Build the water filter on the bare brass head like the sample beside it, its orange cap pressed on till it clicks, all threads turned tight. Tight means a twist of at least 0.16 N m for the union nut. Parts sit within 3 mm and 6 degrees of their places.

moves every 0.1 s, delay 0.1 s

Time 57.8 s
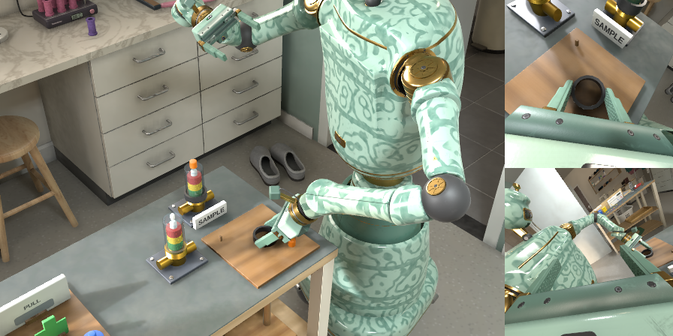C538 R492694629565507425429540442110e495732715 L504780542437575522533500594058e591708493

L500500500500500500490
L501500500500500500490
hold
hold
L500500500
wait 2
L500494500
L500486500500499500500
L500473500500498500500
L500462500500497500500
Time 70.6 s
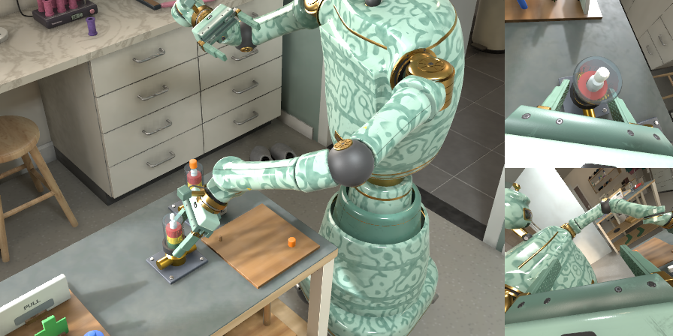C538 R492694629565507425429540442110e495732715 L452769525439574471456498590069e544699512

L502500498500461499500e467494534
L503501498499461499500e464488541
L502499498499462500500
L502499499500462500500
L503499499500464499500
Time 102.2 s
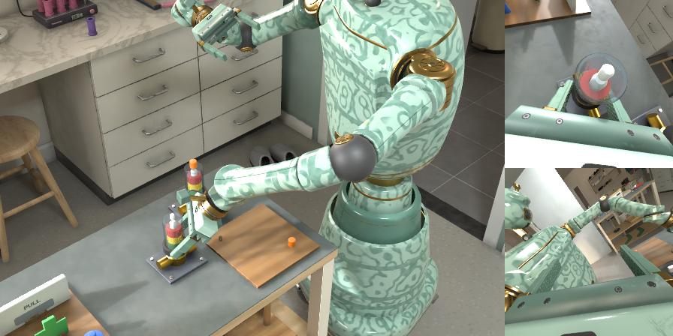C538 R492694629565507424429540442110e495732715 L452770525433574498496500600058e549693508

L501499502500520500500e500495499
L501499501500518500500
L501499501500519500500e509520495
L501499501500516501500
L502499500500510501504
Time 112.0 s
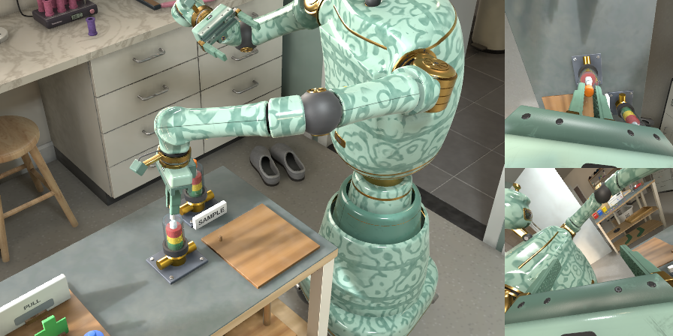C538 R492694629565507425429540442110e495732715 L454743526491600498460499592017e531680529

L503515501502500495500
L502522500
L500526499
L497527497
L495521496
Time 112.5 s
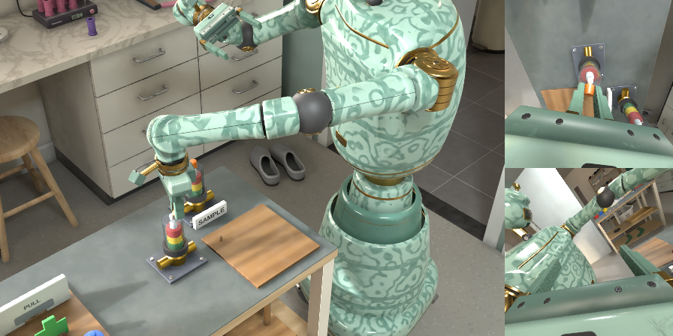C538 R493694630565507425429539442110e495732715 L457748527500600502460498591017e527686535

L496523496
L496524496
L496525496
L495526497
R495502496 L496504497500500499500
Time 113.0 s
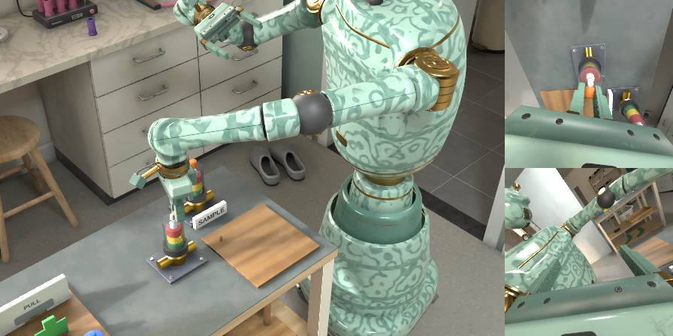C538 R493694630565507425429539442110e495732715 L457749527499600501459499591016e527687535

hold
hold
hold
hold
L498504499
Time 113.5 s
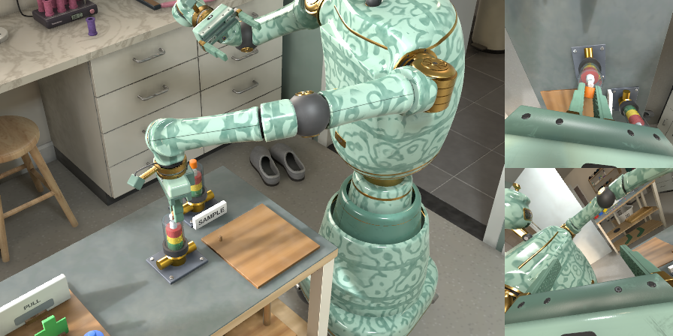C538 R492694629565507425429540442110e494732715 L456749527501600501459499591016e527686535

L499503500
L500502500
R499500500
L501501500
L501503500
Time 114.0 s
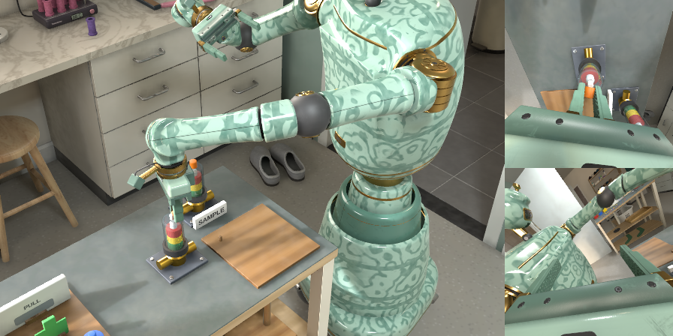C538 R492694629565507425429540442110e495732715 L456749527500600501459499591016e527685534

L500506500
L500508500
L500510500
L500511500
hold
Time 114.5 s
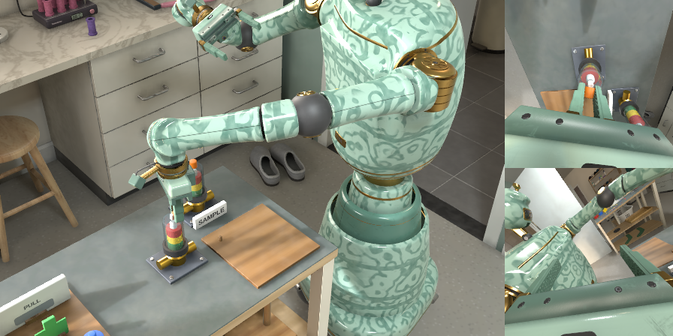C538 R492694629565507425429540442110e495732715 L456749527499600501459499591016e527686534

hold
L500506499501501500500
L500502499501501500518
L500501499
hold
L501501500500500501500
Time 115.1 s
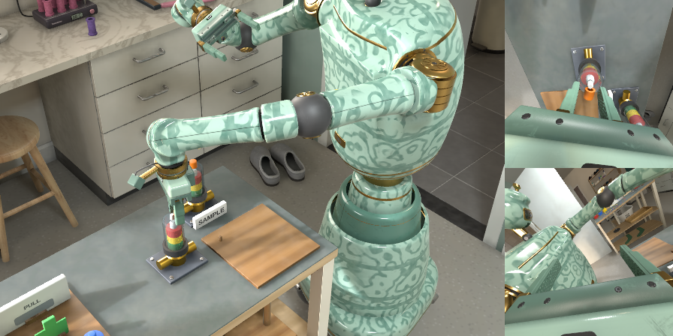C538 R492694629565507424429540442110e495732715 L456749527500600501460499592034e528685533

hold
L498498499
L495494498
L492490496
L491487495
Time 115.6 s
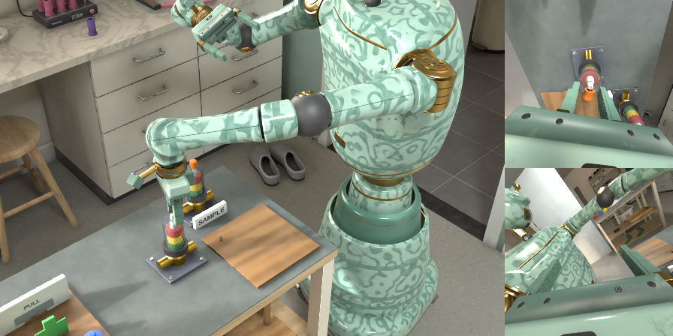C538 R492694629565507425429540442110e495732715 L455747526499600501460498592034e526686537

L494490498
L497494500e490511527
Le493510521
L501500501500500500500
hold
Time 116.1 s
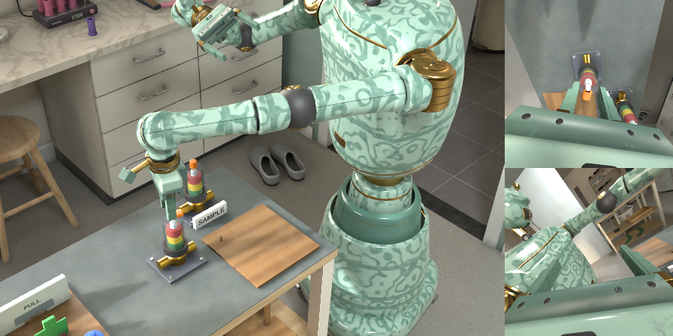C538 R492694629565507425429540442110e495732715 L452743525499600501460498592034e522690547

hold
hold
hold
L501508499500500500466e502502494
L501515500e502504492
L500516500e503506496
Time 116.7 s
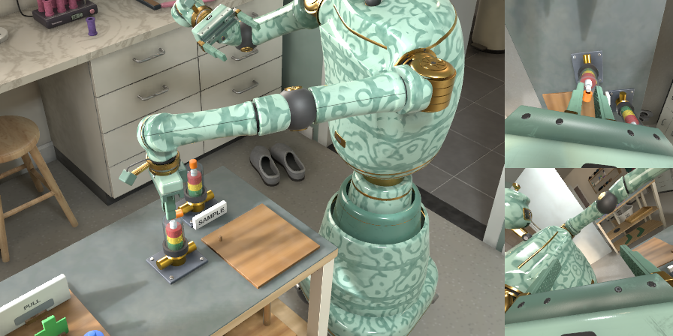C538 R492694629565507425429540442110e495732715 L453746525499600502460498592006e522690547

L501517501e501508498
L501518501
hold
hold
hold
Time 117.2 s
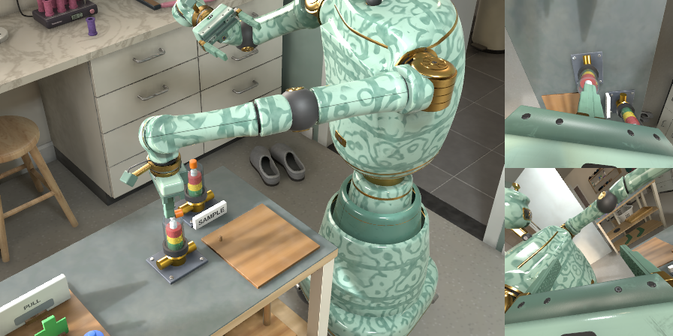C538 R492694629565507424429540442110e495732716 L452746525498600501460498592000e523690545

hold
L500513499500500500500
L500507499499500503500
L500501499497500506500
L501494499496500509500
L501488499495500513500
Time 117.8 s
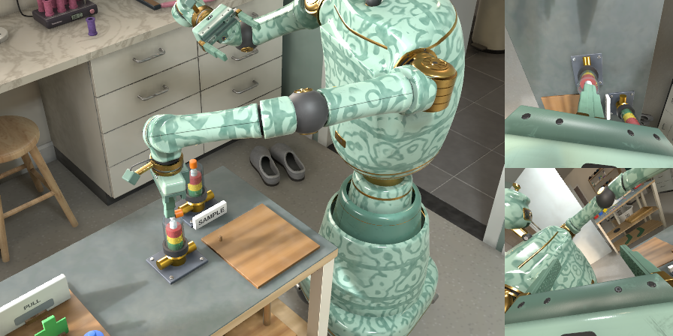C538 R492694629565507424429540442110e495732715 L452746525493600499460499592000e527684535

L501484500494500516538
L503487502493500517500e526481472
L505491503493500517500e524485476
L507496504494499516500e523490479
L508499504494499516500e520492483
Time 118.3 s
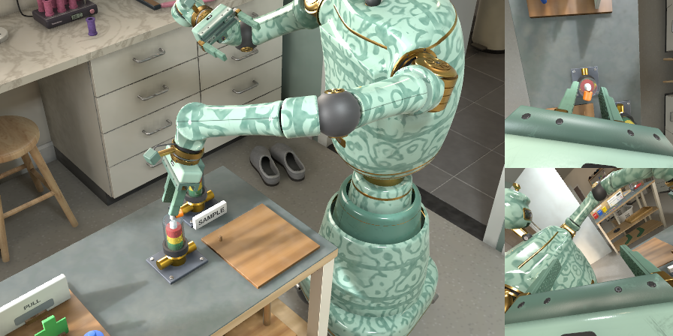C538 R492694629565507425429540442110e495732715 L453740525466593486460499592038e541674517

L508499504493499516500e516497486
L509500505493499516500e516499487
L509500505494500515500e512501490
L508499504495500514500e510501492
L506500503496499511500
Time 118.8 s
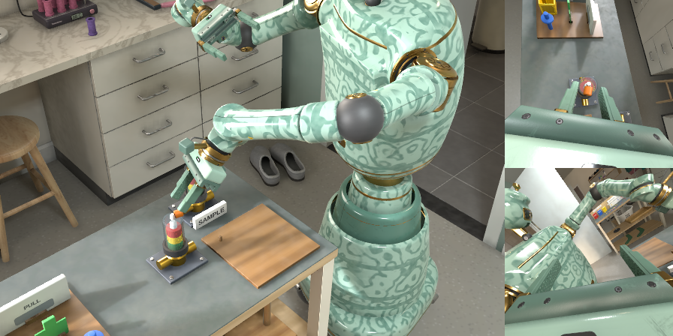C538 R492694629565507425429540442110e495732715 L457739527441576475459499591038e550672510

L504499502497499507500
hold
L501500500500500501500
hold
hold
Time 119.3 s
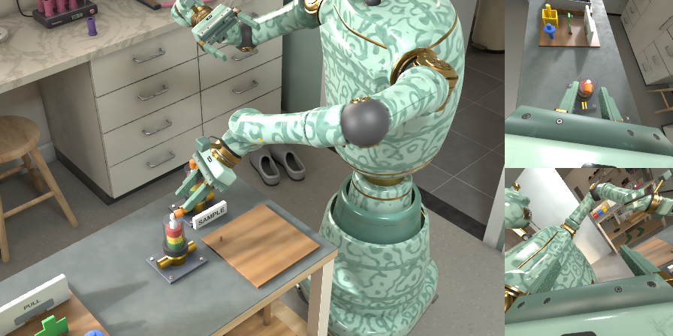C538 R492694629565507425429540442110e495732715 L459739528433568471458498591038e552673508

L498504500
L496509499499500499500
L495513499
L496514499
L498512499
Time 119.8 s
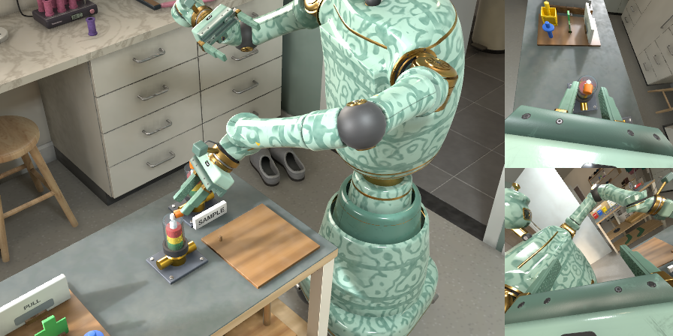C538 R492694629565507425429540442110e495732715 L457744527433568470458499591038e549677509

L499509499
L499504500
hold
L501500500
L501500500500500500462
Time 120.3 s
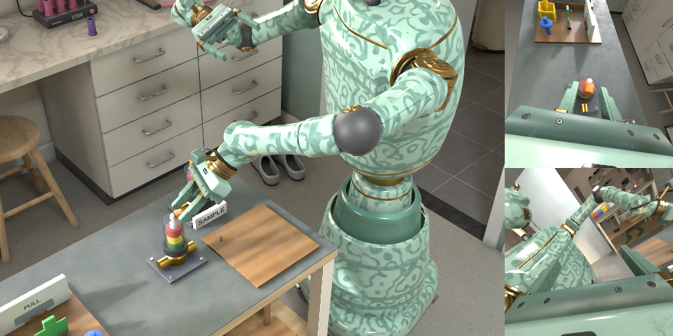C538 R492694629565507425429540442110e495732715 L457747527433568470458499591038e548678509

hold
hold
hold
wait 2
L501493501502498500500
L502488501505496500500
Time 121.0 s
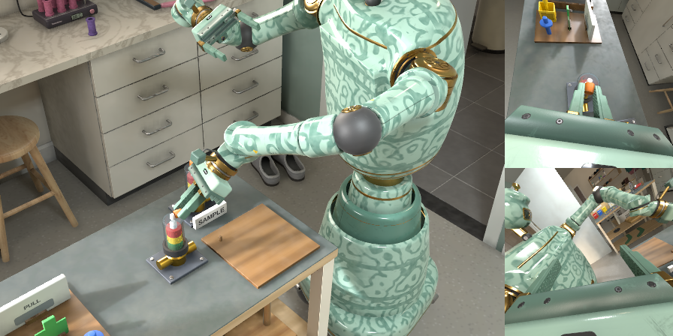C538 R492694629565507425429540442110e495732715 L457747527433568470458499591016e548679509

L502489500509492499500
L501492500512489499500
L499495500513488498500
L499496500514488498500e499498501
L499496500514487499500
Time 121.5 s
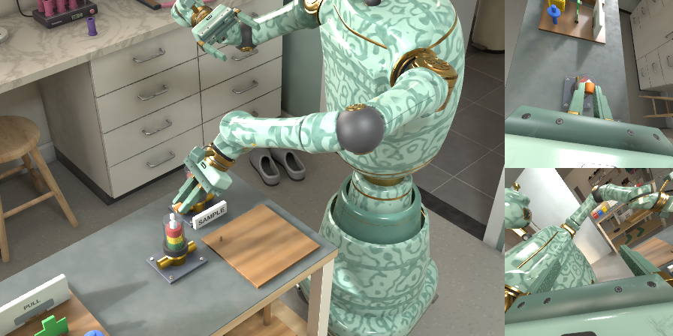C538 R492694629565507425429540442110e495732715 L457742527440575474443482580016e549677509

L500496500514487499500
L500497500514488499500
L499498499515488498500
L499498500515487498500
L499497500514487499500
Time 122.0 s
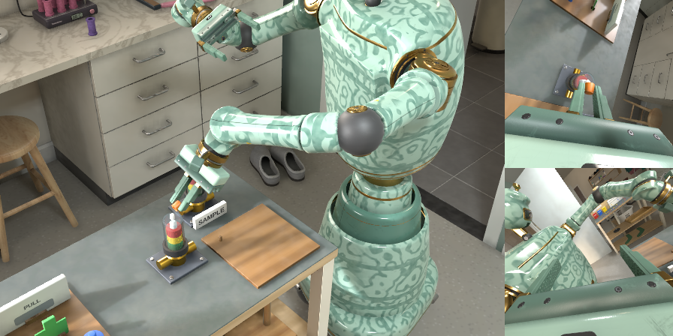C538 R492694629565507425429540442110e495732715 L457741527446582481427466559016e549679508

L499497500514487499500
L499498499514488499500
L499498499514488498500
L500499500514488498500
L500499500514487499500
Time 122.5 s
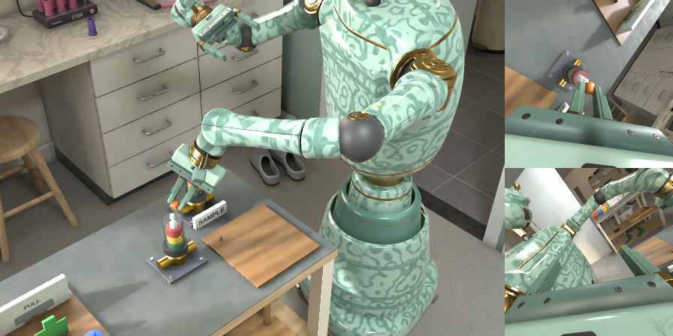C538 R492694629565507425429540442110e495732715 L456740527452587492415456529016e549682508

L499499499514487499500
L499499500514488499500
L499498500514487499500
L500499499514487498500
L499500499514488498500
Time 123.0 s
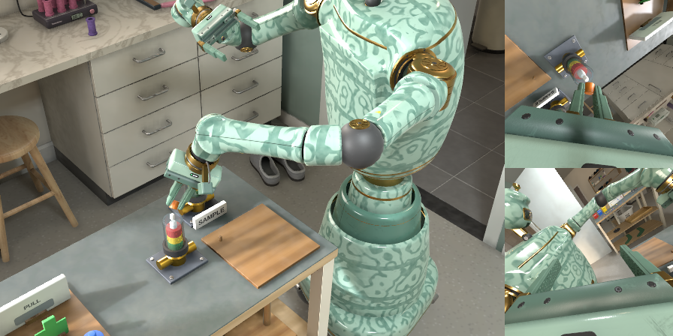C538 R492694629565507425429540442110e495732715 L455740526455589506411455492016e550686507

L499500500515488499500
L499500500514487499500
L499499499514487499500
L499500500514488499500
L500501500514488499500
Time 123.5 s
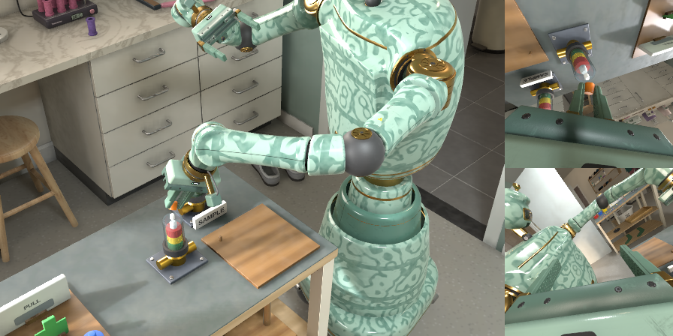C538 R492694629565507425429540442110e495732715 L454740526454587518415463462016e551690506

L500501499515487498500
L499500499515487498500
L499501500514488499500
L499501500513488499500
L500500499514487499500
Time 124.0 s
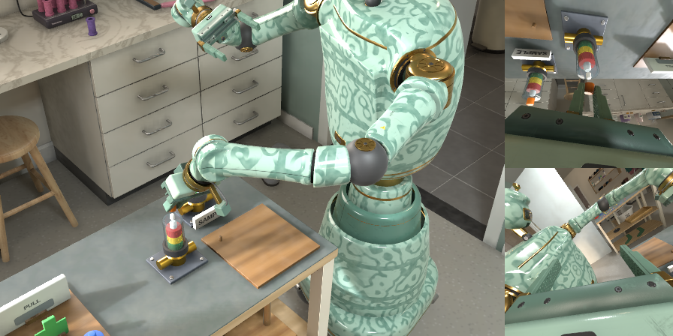C538 R492694629565507425429540442110e495732715 L454741526451582530426479435016e553695505

L500501499514488499500
L499501499513489499500
L500501500509492499500
L500500500506495499500
L500499501503497500500
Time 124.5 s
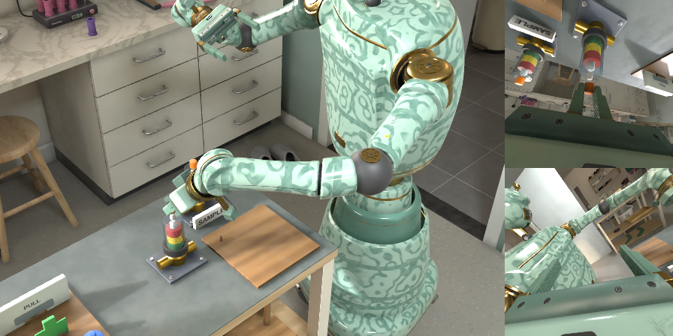C538 R492694629565507425429540442110e495732715 L453742525445575537442498419016e555699504

hold
L501499500
hold
hold
hold
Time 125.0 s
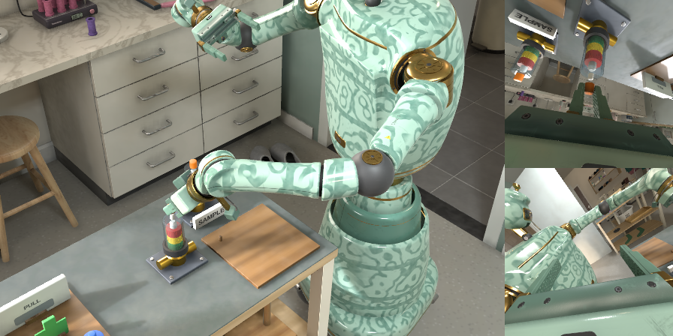C538 R492694629565507425429540442110e495732715 L453742525444574538444500417016e556700504

L500501500
L501502500500500499500
L501503500
L501504500
L501504501
L500503500
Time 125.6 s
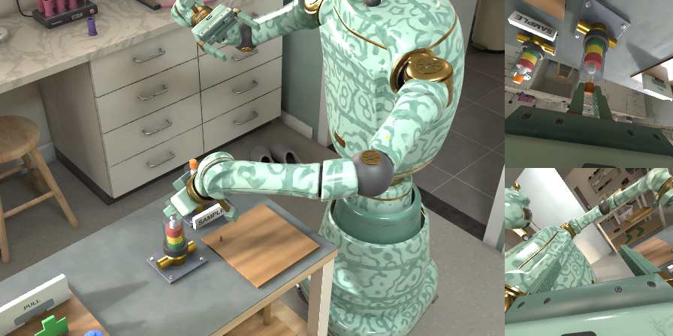C538 R492694629565507425429540442110e495732715 L453743525445574538444501417016e556700504

L500503500
L501504501
L501504501
L501503500
L500502500
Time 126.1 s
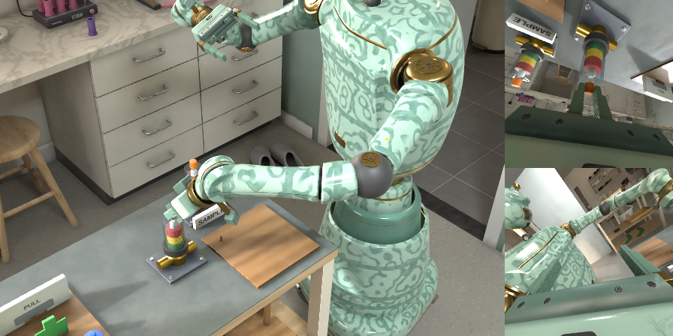C538 R492694629565507425429540442110e495732715 L454746525445574538444500417016e556701504

hold
hold
hold
L501501500
L501503500
L500505501
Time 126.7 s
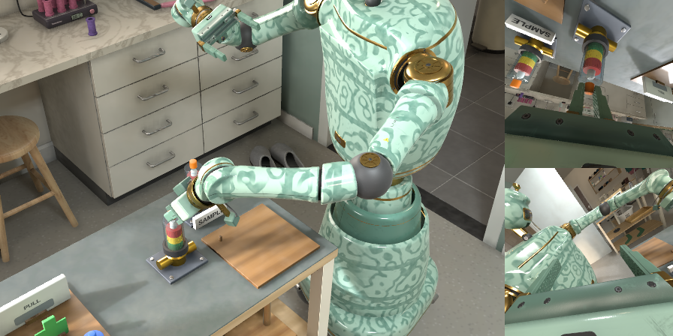C538 R492694629565507425429540442110e495732715 L453747525445574538444500417016e555702504

L500507501
L500509501
L500511501
L500512501
hold
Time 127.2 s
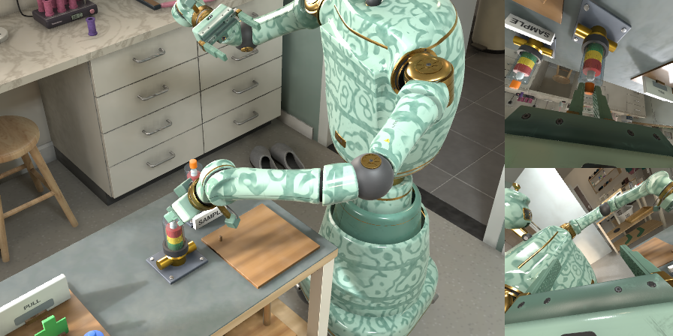C538 R492694629565507425429540442110e495732715 L453747525444573538444500417016e556703504

L500512501
hold
hold
L500506500
L501501500499500498519e498493500
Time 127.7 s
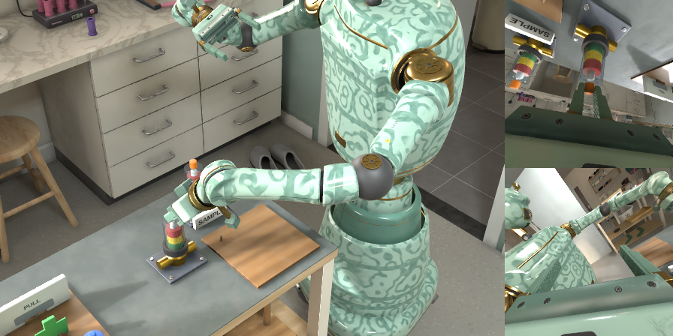C538 R492694629565507425429540442110e495732715 L453747525443573538444500417016e556703504

L501500500
L501499500500500499500
hold
L500498500500500500540
L502495500500500500540
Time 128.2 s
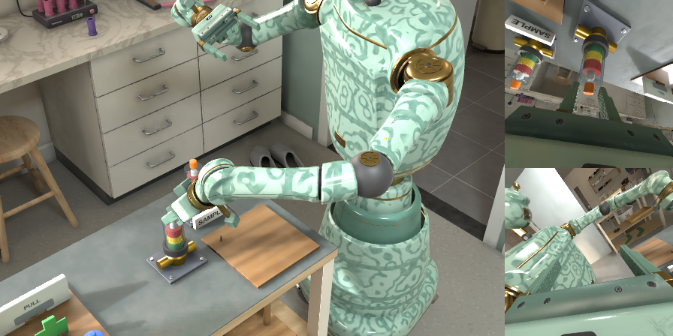C538 R492694629565507425429540442110e495732716 L453747525445574538444500417035e555701504

L505489499500500500515
L512480497
L518473495
L527470493
L533472491
